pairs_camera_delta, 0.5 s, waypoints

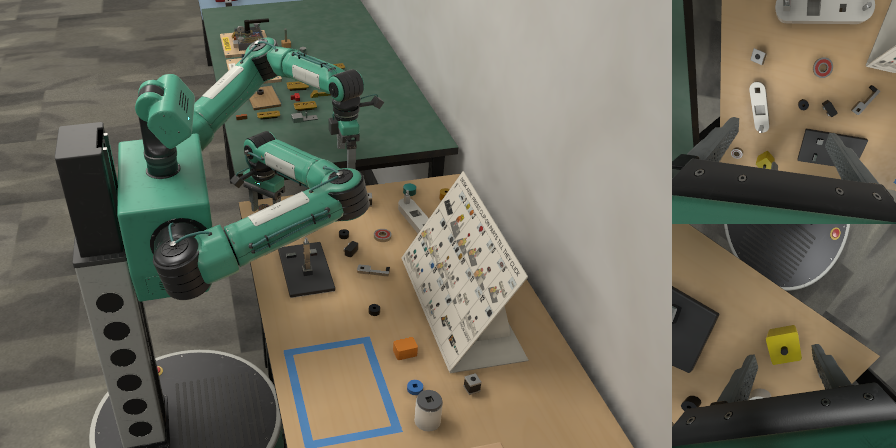R -197 -37 2159, 0 80 60, -82 -34 46, 69. L 28 -186 2085, 1 80 60, 22 58 -78, 110. Base. Camera 1325, -1 -80 -60

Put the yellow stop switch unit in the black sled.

R: position x=+0 y=+30 z=+22 rotation rx=+0.0 ry=-0.3 rz=-0.2 | L: position x=+0 y=+0 z=+0 rotation rx=+0.1 ry=+0.0 rz=+0.0
